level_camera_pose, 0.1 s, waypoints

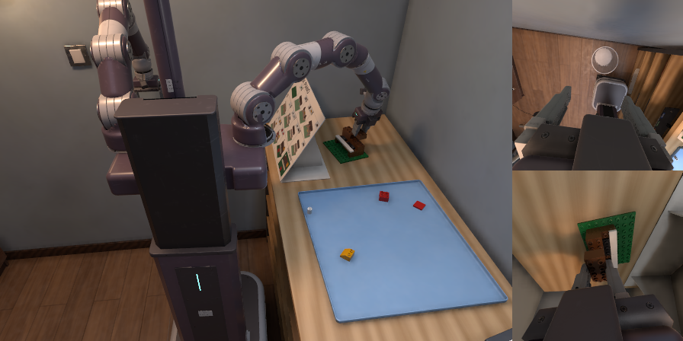R 384 780 1234, -10 95 30, -95 0 -30, 30. L -452 690 1332, 0 100 0, 100 0 3, 94. Base. Camera 886, -2 62 79, 100 4 0
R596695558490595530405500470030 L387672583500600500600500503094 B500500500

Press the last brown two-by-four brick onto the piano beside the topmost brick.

R596696558490595531404499471000 B501500500
